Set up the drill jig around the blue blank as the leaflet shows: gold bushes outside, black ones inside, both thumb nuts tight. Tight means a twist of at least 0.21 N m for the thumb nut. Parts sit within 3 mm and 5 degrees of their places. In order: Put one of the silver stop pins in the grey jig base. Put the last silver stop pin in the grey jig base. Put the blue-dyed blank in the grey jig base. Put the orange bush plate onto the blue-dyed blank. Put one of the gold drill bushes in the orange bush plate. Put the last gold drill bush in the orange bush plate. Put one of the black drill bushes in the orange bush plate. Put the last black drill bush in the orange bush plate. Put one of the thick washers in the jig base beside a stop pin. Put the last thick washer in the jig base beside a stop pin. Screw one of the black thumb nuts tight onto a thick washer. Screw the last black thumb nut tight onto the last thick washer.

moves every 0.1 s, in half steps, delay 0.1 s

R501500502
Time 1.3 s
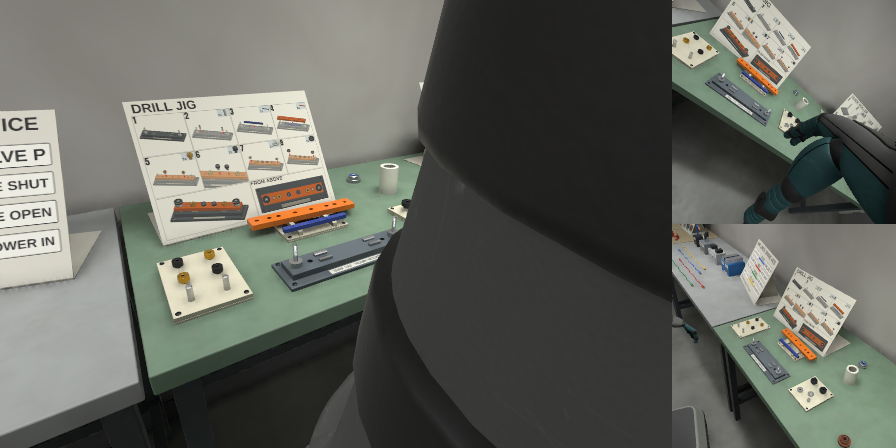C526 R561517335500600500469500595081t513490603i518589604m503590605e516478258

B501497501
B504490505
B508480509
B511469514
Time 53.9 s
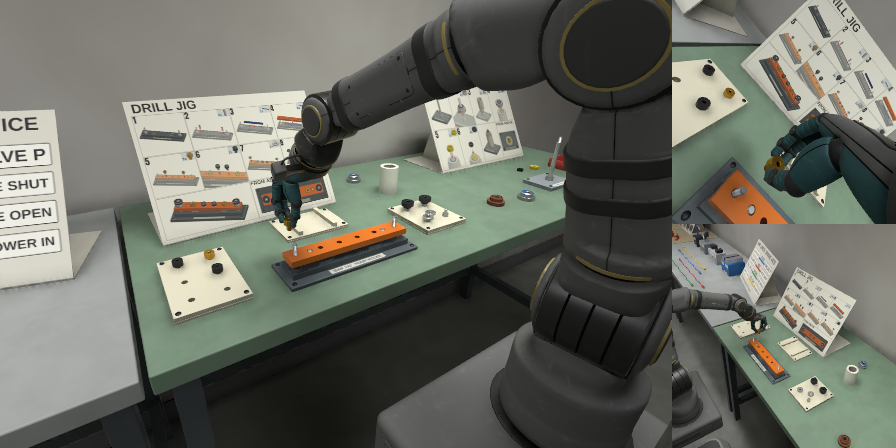C526 R486566395499600500442499582013t513526604i520552605m506552605e553494319

R630504551500508498500
R626500550500508500500
R617502546500508500500
R597512540
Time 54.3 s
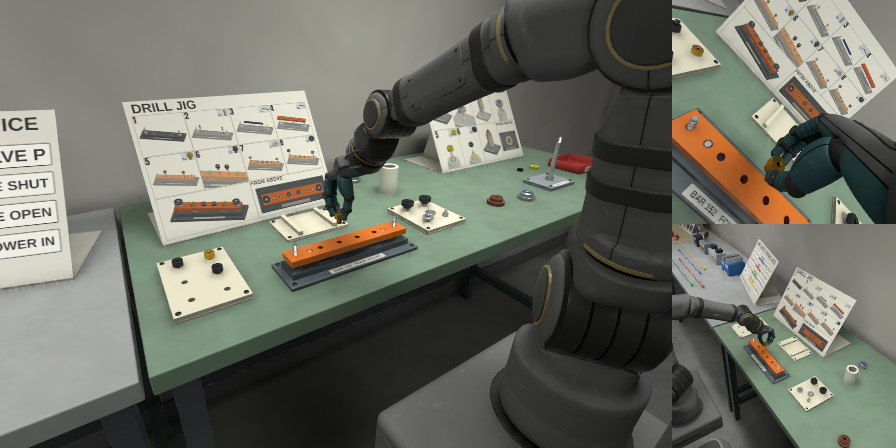C526 R507567403499600500446500584013t512527604i520552605m506552605e559493318

R572526531
R543532519
R523530510
R508520503
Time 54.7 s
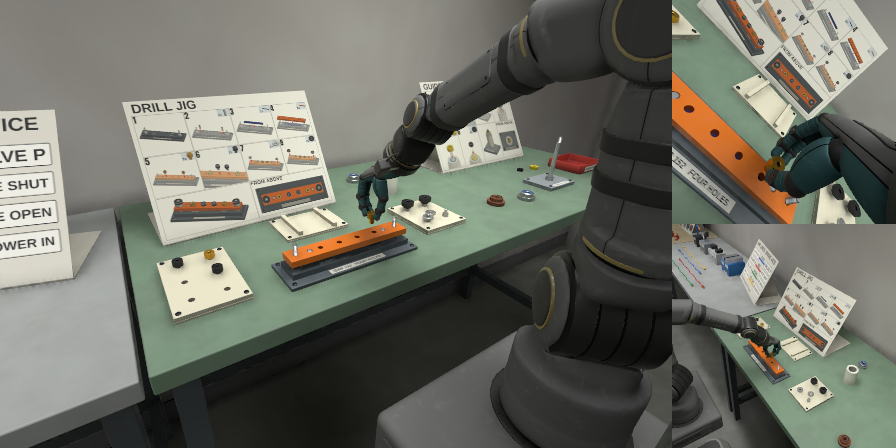C526 R519571408499600499447500585013t512527604i520552605m506552605e561492321

hold
Rt501506499m499496498
hold
hold
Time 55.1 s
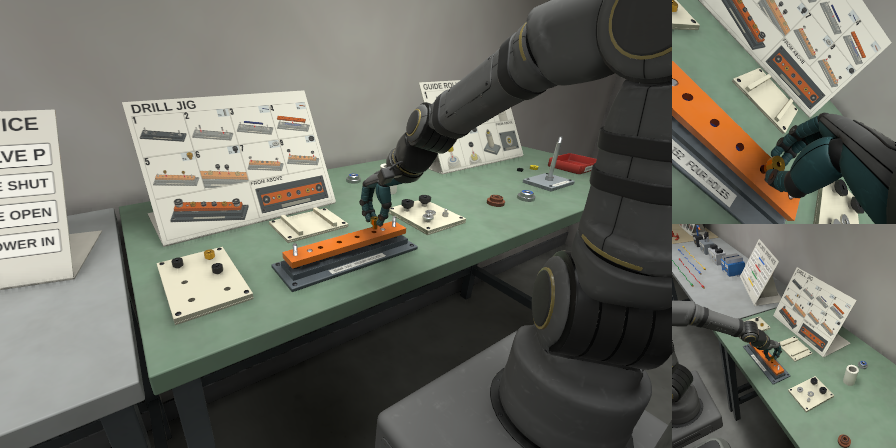C526 R519573408499600500447500585013t513526604i520552605m505552605e561492322

hold
hold
R498500502
hold
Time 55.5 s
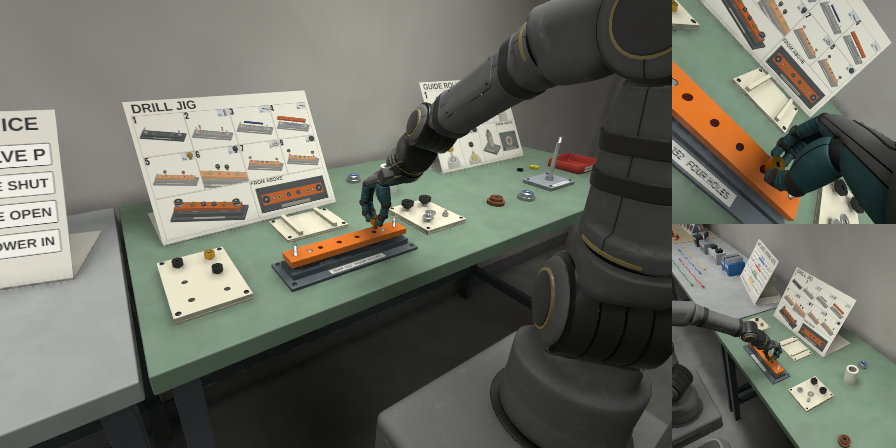C526 R519573408499600500447500585013t513526604i520552605m505551605e561492322

hold
R500500502
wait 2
R500504500
R500508500
R500510500
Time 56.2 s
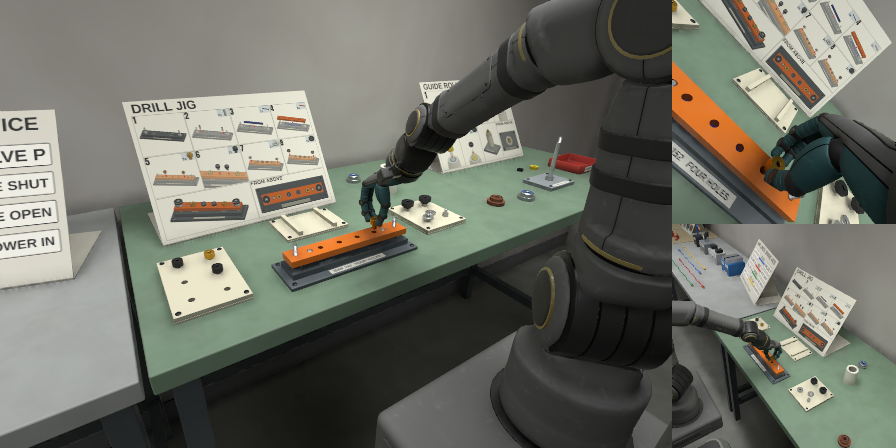C526 R519573408499600500447500585013t513526604i520552605m505551605e562492322

R500510500
R500508500
R500508500
R500508502
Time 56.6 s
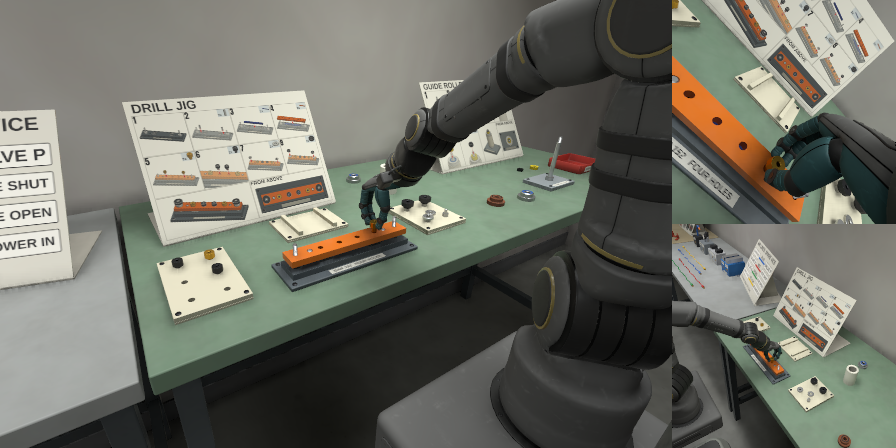C526 R519575408499600500447500585013t513526604i520552605m505551605e562492323

R500510502
hold
hold
hold
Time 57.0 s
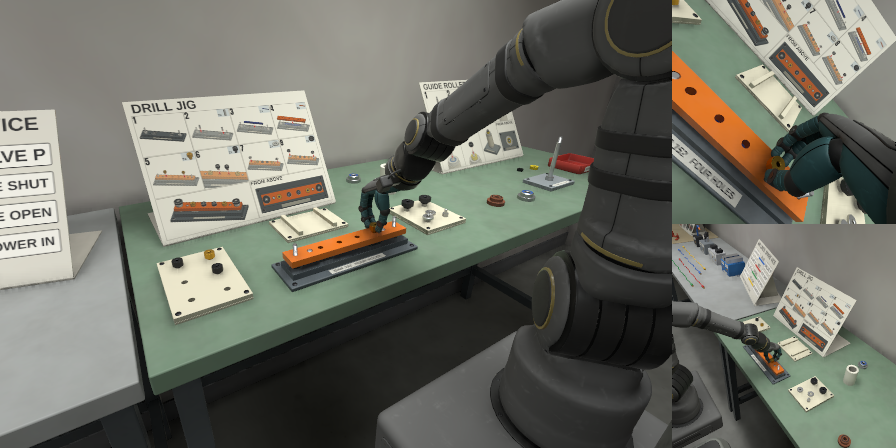C526 R519576408499600500447500585013t513526604i520552605m505551605e562492324

Rt499506499i499496500
hold
hold
R500502502
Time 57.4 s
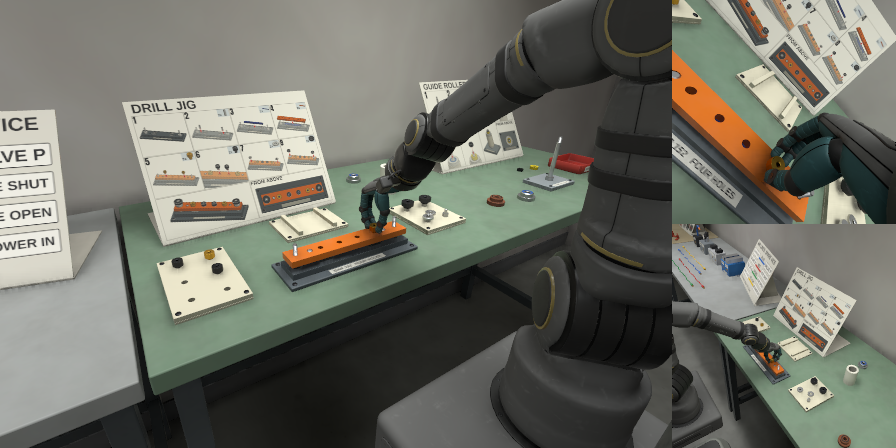C526 R519576408499600500447500585013t512526604i520551606m505551605e562492324

R500504502
R500506502
R500508500
hold
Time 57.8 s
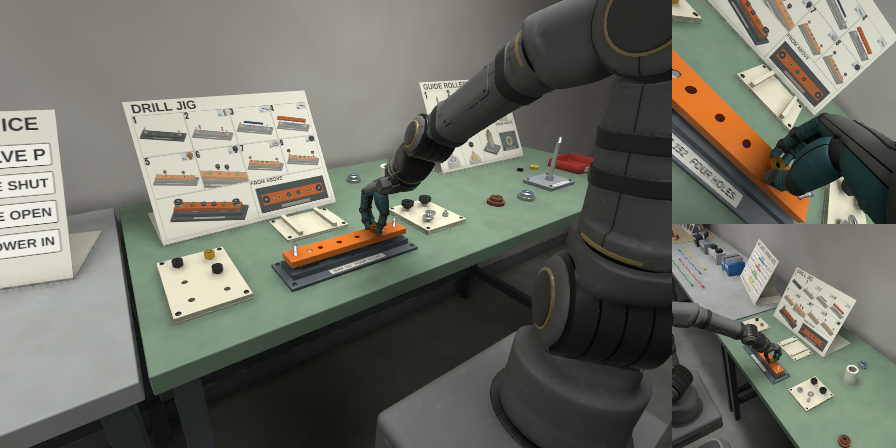C526 R519577408499600500447500585013t512526605i520551606m505551605e562492325

hold
hold
R500502502t500504499i500498499m500498499
R500500502t501500500i501500500m500499500
Rt500499500i500501500m500501500
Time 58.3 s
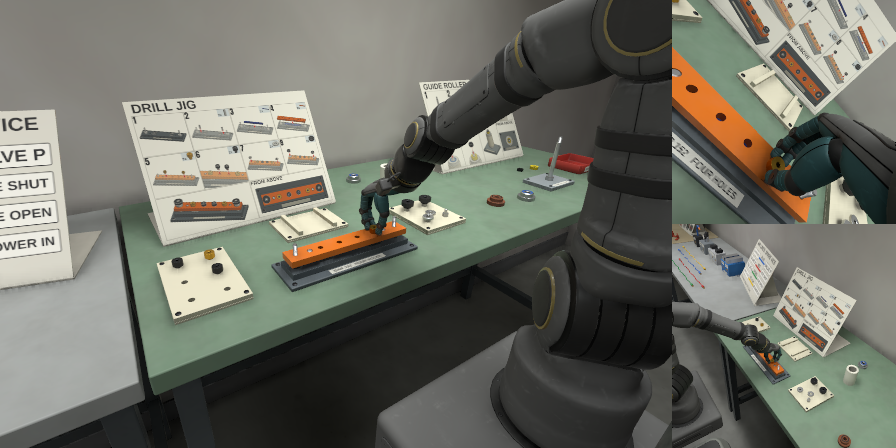C526 R519577408499600500447500585013t512526605i520551606m505552605e562492325

R502496500t500498500i499502500m500502500
R502486500t500498500i499503500m500503500
R498474500t500497500i500503500m500503500
R488458499t500492500i500509500m500508500
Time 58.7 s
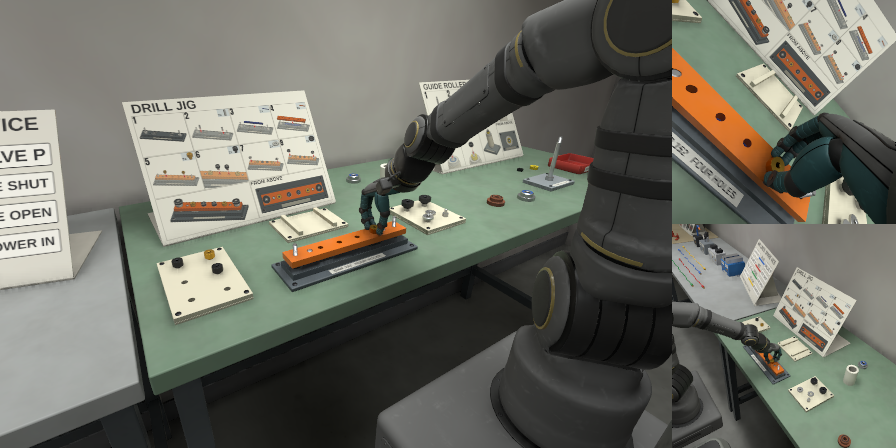C526 R519576408499600499447500585018t512524605i519554606m505554605e562492323

R472452498t500488500i500513500m500513500
R443460492500496500500m500510500
R415476488t501494500e487502511
R397492483500494498500
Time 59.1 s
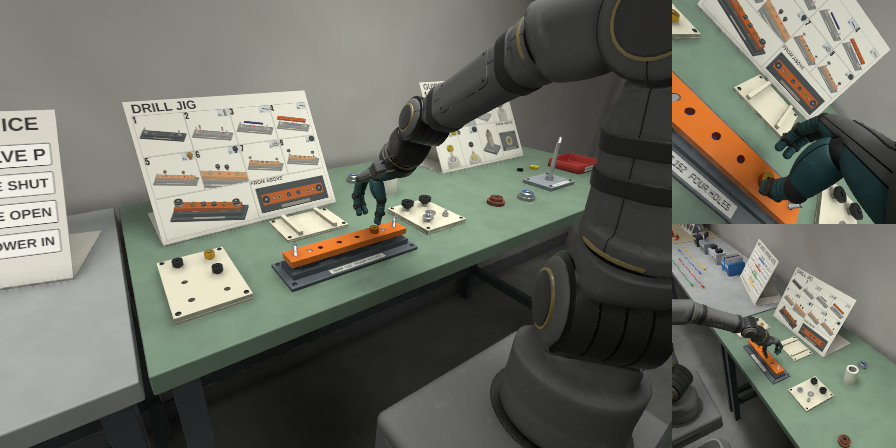C526 R511569407500600500446500584042t512512605i520566606m505566605e560492322

R389498481500494498500
R387498482500492500500e530504592
R383494482500492502500
R379496482
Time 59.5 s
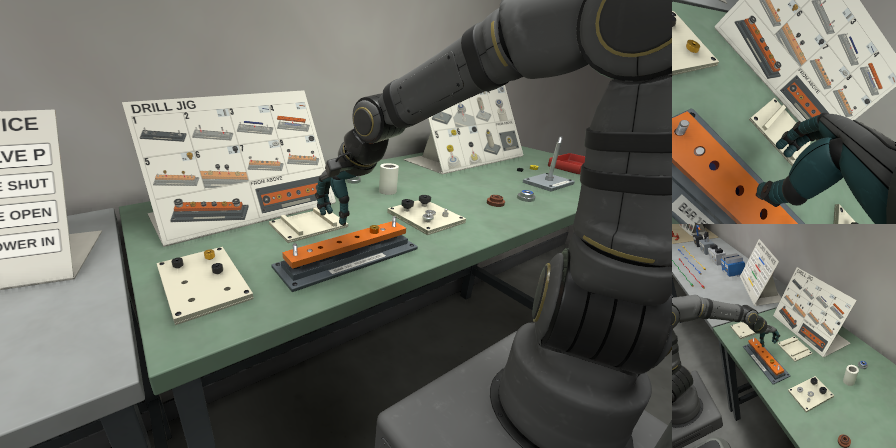C526 R495568404501600499443501582043t513511605i520567606m505567605e563493335

R375500482502494502500
R373502482502494502500
R370502481502492500500
R370502479500492500500
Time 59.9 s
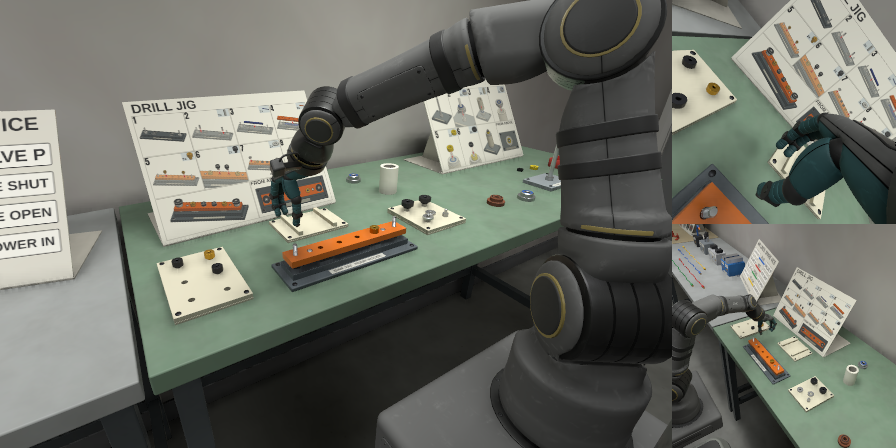C526 R473568400500600499440501580043t513511605i520567606m505567605e557499352

R372502479500492500500
R380508480
R392520481502494502500e416560534
R415534486502494502500e431554525
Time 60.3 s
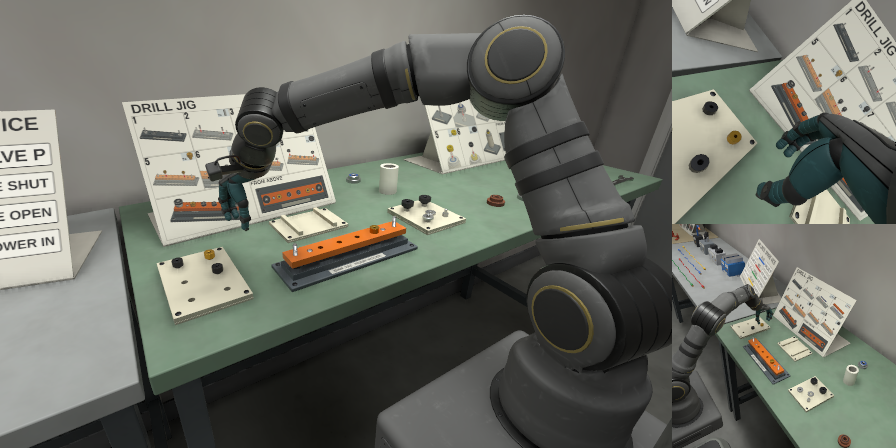C526 R451569396501600499437502578043t513511605i520567606m505567605e543508360

R445548492
R474550498
R492542501500498500500
R498528500
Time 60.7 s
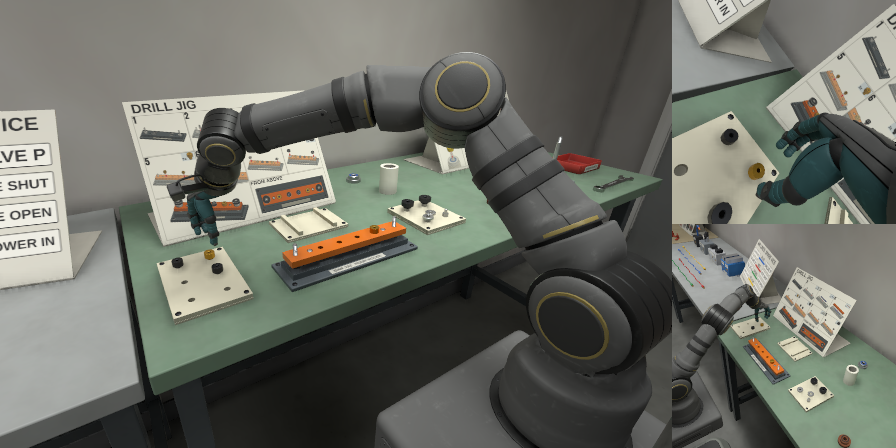C526 R442577395501600500435501576043t513511605i520567606m505567605e536514362

R502514502
hold
hold
hold
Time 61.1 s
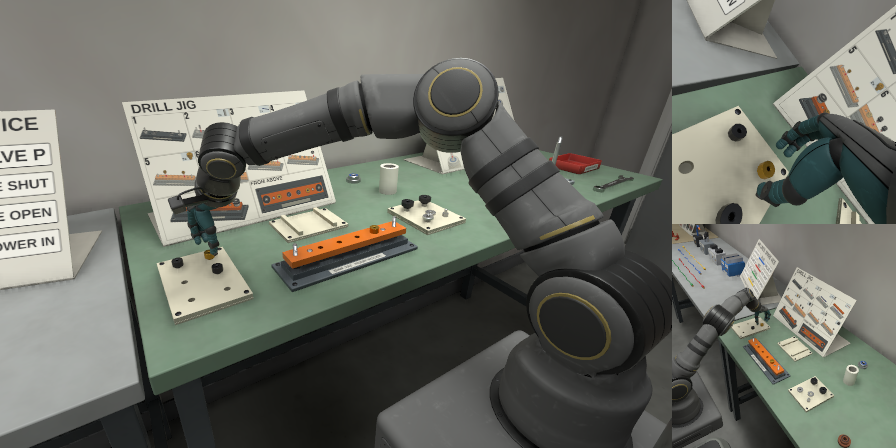C526 R442580395501600500435501576043t513511605i520567606m505567605e536515362

hold
hold
R502508500500500502500t500504500i500497500m500498500
R504518498500500504500t500509500i500491500m500492500
R504524498t500513500i500488500m500488501
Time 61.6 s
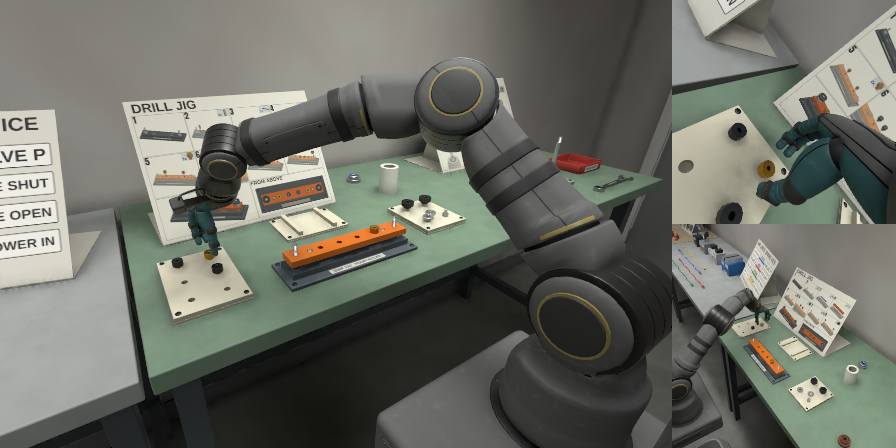C526 R442581395500600500435500576037t513515605i520564606m505564605e536515362

R504522500t500512499i500488499m500488500
R500514500t500504499i500497499m500499499
Rt500507498i500496499m500498498
Rt500502500i500498500m500497500
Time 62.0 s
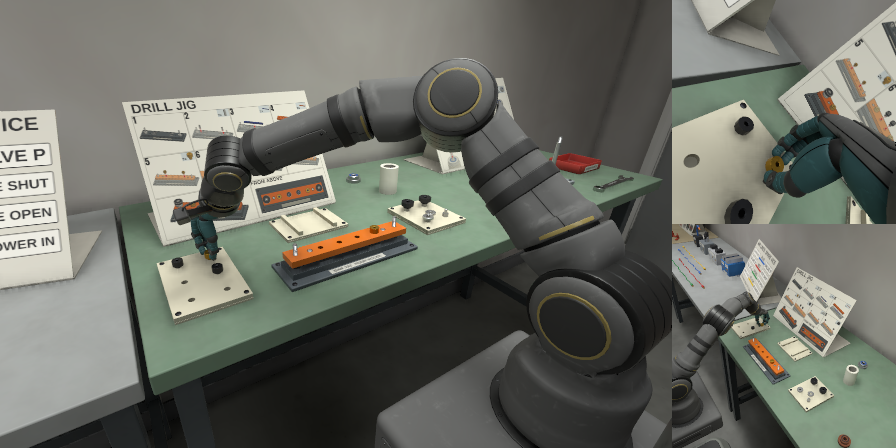C526 R442584394500600500435500576016t513526604i520554605m505555604e536515362

Rm500497501
Rt500497501i500501501m500502501
Rt500502499i500500499m500501499
Rt501506498i500497499m500498498
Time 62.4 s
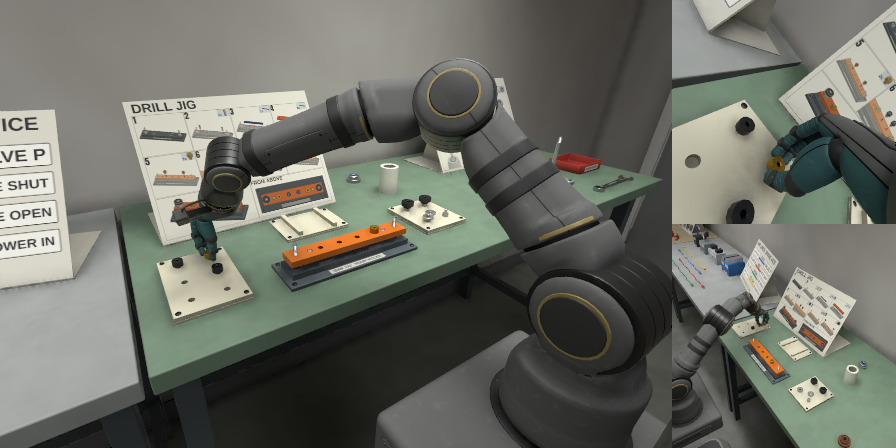C526 R442584394500600500435500576017t513525604i520554605m505555605e536515362

Rt501508498i500495499m500496499
R502498502
Rt500506499
Rm500497499
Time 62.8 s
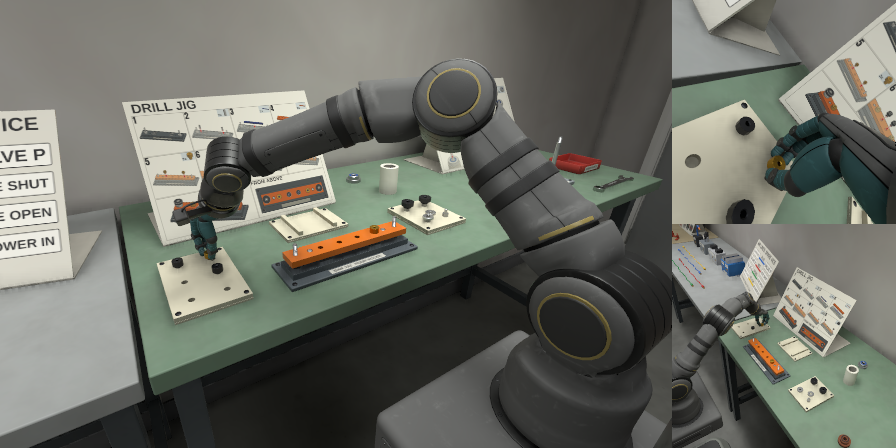C526 R442584394500600500435500576013t513527604i520552605m505553605e536515362

Ri499496499
Rm500496499
hold
hold
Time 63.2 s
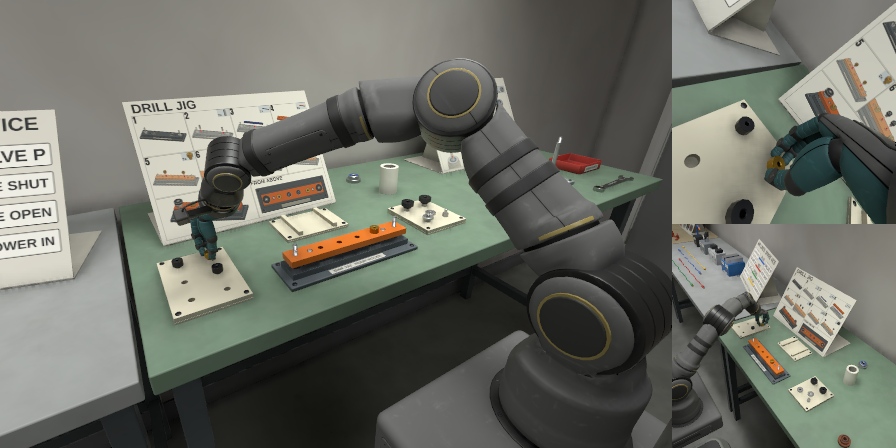C526 R442584394500600500435500576013t513527604i520552605m505553605e536515362

R502490500
R502478500
R502462500
R502448502
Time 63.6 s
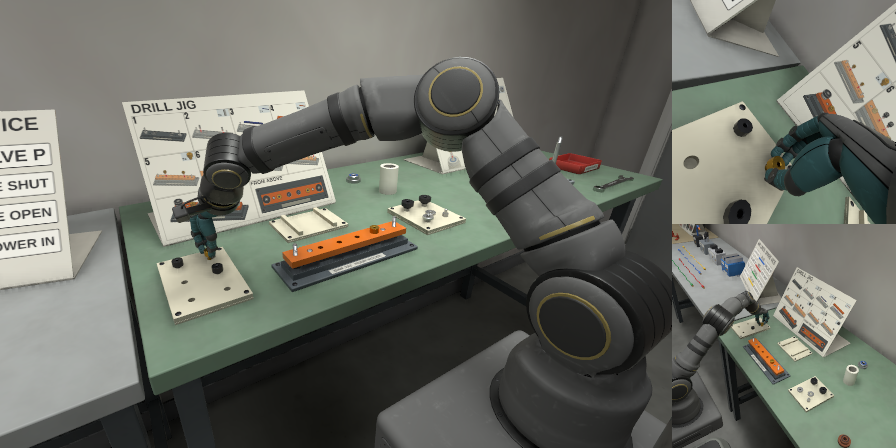C526 R442581394500600500434500576013t513527604i520552605m505553605e536514362

R510432501500504500500
R524422500500506500500
R556432498500508500500
R592452498500510500500
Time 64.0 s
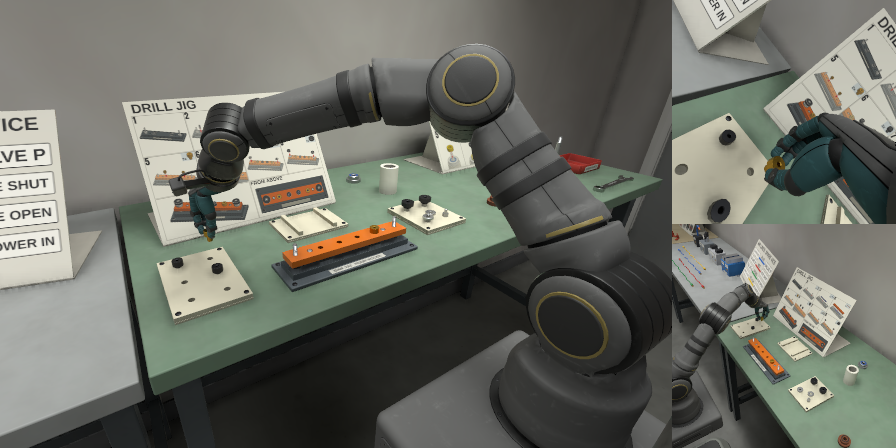C526 R447568394499600500437500578013t513527604i520552605m505553605e541509359

R620474496500510500500e591434452
R634488497500510500500e594434434
R640498497498510498500e586440412
R640500495498512498500e566446385
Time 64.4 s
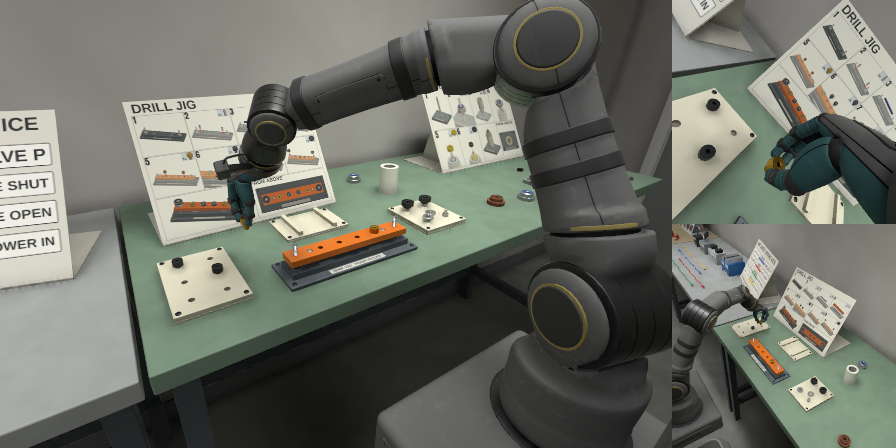C526 R467566394498600500441499581012t513527604i520552605m505553605e556498349

R634504493498512498500
R624508496500510498500
R600518499500508498500
R576526501500506498500
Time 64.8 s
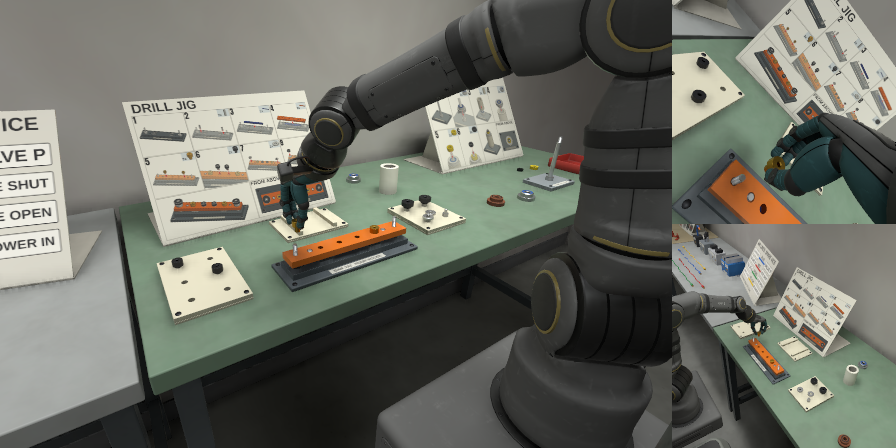C526 R488567392499600500446499584012t513527604i520552605m505553605e560492324

R546530503
R524530502
R510520501
hold
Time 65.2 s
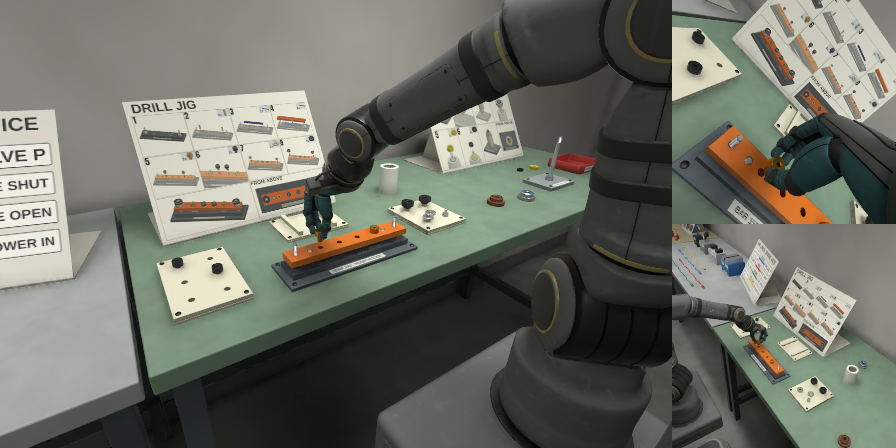C526 R494572393500600500447500585012t513527604i520552605m505553605e560492321

hold
hold
R500506502
R498510500
R498512500
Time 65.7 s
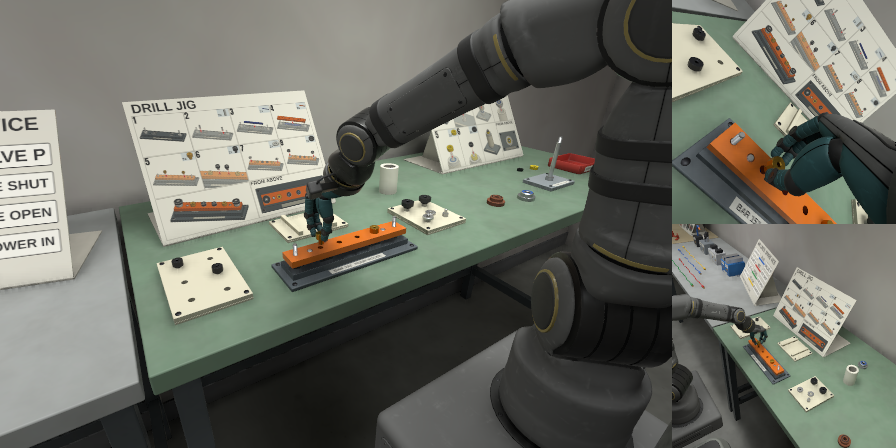C526 R494573392500600500447500585012t513527604i520552605m505553605e560492322

R500508502
R500508502
R500508502
R500508502
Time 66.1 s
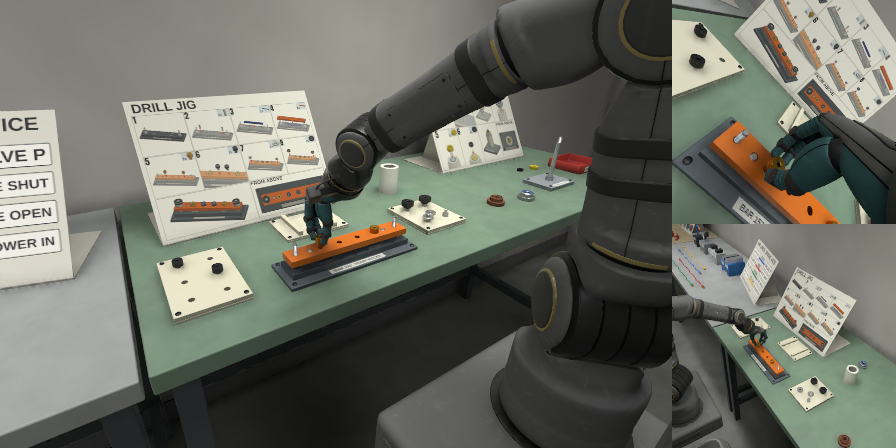C526 R493575392500600500447500585012t513527604i520552605m505553605e560492323

R502508502
hold
hold
R500500500
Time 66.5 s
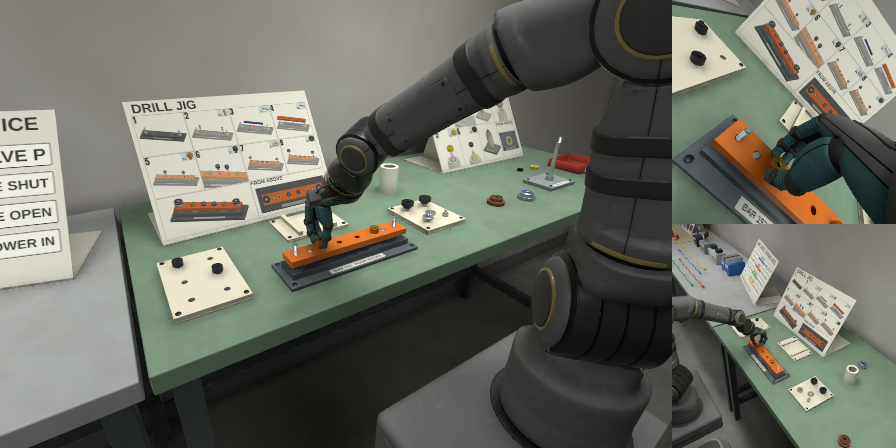C526 R494576392500600500447500585012t513527604i520552605m505553605e560492324

hold
hold
R500502502
R500506502
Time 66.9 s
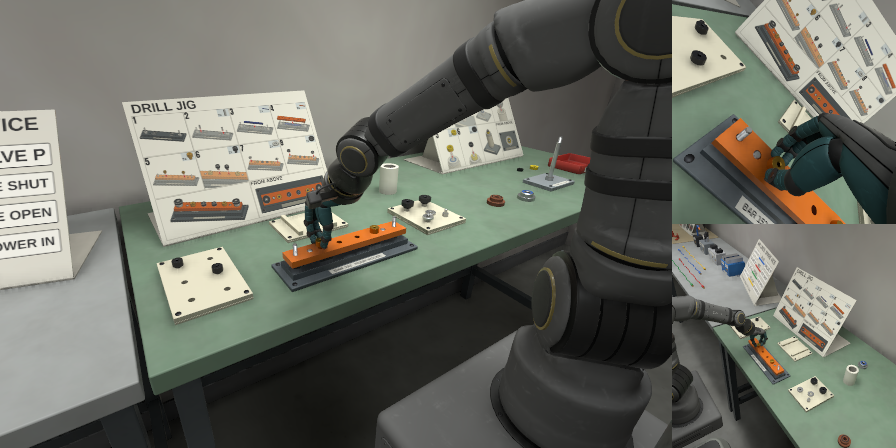C526 R494576392500600500447500585012t513527604i520552605m505553605e560492324

R500508502
hold
R500504502
hold
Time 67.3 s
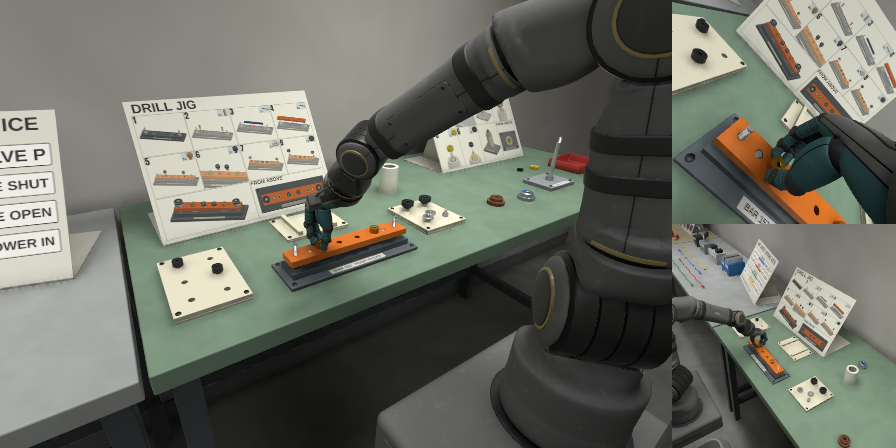C526 R494577392500600500447500585012t513527604i520552605m505553605e560492325

hold
hold
Rt501505499i499497499m500498499
R500498500t500502500i500499500m500499500
Rt500499500i500501500m500501500
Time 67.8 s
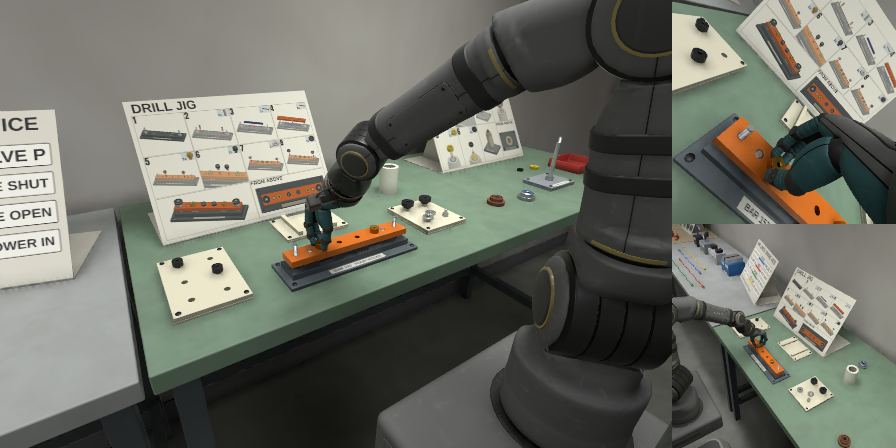C526 R494577392500600500447500585013t513527604i520551605m505553605e560492325

R502496500t500499500i500501500m500501500
R502486502t500498500i500502500m500502500
R500472502t500498500i500503500m500503500
R488456499t500495500i500506500m500506500
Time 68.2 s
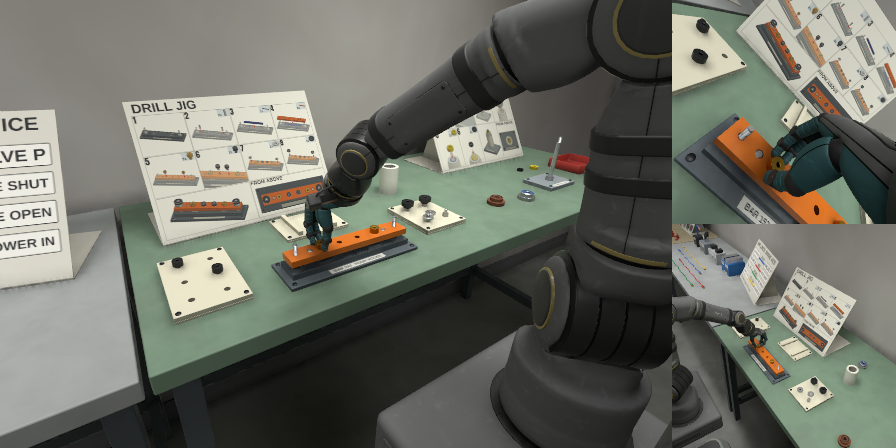C526 R494576392500600500447500585017t513525604i520553605m505554605e560492323

R472450496500496500500t500489500i500511500m500511500
R443462490500494500500t500488500i500511500m500510500
R415478482498490500500i500508500
R390488479498490500500
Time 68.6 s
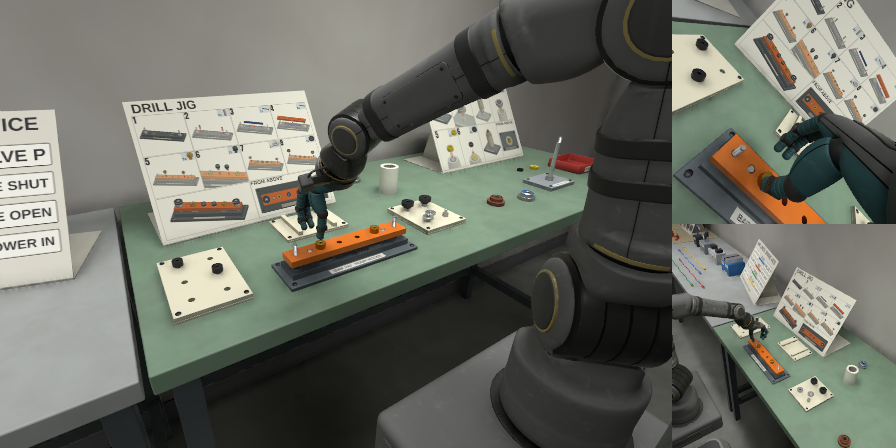C526 R486569390501600499445501583040t512513605i520566605m505566605e560492327

R376490478500490502500
R370496479502490502500
R372504477502490502500
R382514478502490500500
